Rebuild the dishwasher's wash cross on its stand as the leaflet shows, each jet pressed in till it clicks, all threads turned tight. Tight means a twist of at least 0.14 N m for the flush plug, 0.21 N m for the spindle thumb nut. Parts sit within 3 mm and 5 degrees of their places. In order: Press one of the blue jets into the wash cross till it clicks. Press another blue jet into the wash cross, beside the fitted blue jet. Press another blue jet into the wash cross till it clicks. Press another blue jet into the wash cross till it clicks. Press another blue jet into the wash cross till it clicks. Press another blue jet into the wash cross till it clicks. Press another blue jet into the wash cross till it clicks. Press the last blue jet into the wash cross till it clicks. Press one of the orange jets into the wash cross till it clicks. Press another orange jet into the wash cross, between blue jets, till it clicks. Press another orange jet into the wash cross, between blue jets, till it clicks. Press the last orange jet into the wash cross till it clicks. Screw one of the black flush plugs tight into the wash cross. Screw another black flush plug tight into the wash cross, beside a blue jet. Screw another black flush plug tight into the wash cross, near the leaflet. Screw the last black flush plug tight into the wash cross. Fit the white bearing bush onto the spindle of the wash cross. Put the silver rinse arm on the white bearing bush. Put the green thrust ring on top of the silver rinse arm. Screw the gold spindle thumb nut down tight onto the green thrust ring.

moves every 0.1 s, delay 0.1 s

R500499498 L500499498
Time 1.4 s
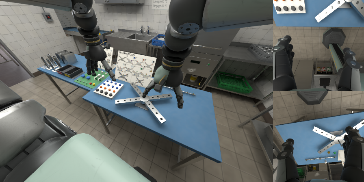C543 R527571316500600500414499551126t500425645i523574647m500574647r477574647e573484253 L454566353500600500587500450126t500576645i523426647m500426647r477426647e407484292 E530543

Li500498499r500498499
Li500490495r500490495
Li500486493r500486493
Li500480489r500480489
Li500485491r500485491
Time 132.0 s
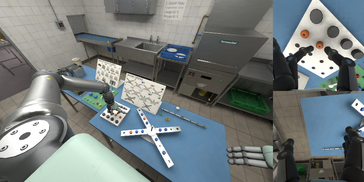C543 R613611264500600500414500551126t500425645i523574647m500574647r477574647e634522195 L450683367507600500401507490026t500524644i523399631m500480645r477399630e399562332 E530543

L500509498t500495500m500504500
L500505499t500495500m500505500
Lt500496500m500505500
Lt500496500m500504500
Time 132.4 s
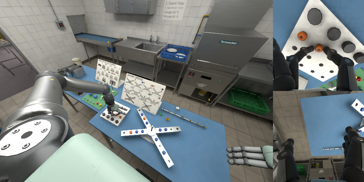C543 R613612264500600500414500551126t500425645i523574647m500574647r477574647e634522196 L449686367507600500401507490020t500521645i523399631m500483647r477398629e400564333 E530543

L500502499500500500500t500499500m500502499
Lt500496499i500500499m500507497r500502502
Lt500493498i500503503m500513495r500506505
L501501499t500491497i500506505m500514495
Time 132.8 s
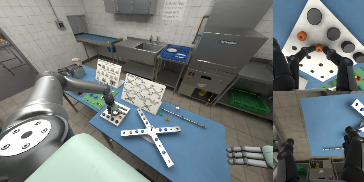C543 R613612264500600500414500551126t500425645i523574647m500574647r477574647e634522196 L449686367506600500401506490018t500520645i523401632m500484646r477398630e401564333 E530543

L501495499t500491497i500507505r500506505
L500487499i500507505r500506505
L501476497t500490497i500506504r500507505
L505469492500502500500i500507504r500507505
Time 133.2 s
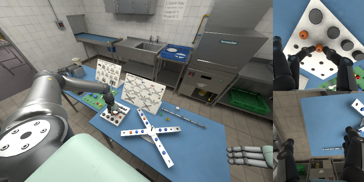C543 R613611264500600500414500551126t500425645i523574647m500574647r477574647e634522195 L450683367507600500401507490017t500519644i523408638m500485646r477406636e399563332 E530543

L517473477500504500500t500491497i500506504r500507504
L531479462500506500500i500506503r500507504
L537483455500508501500i500505503r500506503e510496508
L539485454500508500500r500506503e517497512
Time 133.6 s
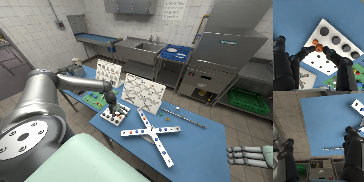C543 R613612264500600500414500551126t500425645i523574647m500574647r477574647e634522196 L462671353507600500400507499016t500519644i523417643m500485646r477415642e398560332 E530543

L540487455500508500500i500503501r500505503
L540488454499508500500r500505502
L542488456499508500500
L544490458500508500500i500503501e547502524
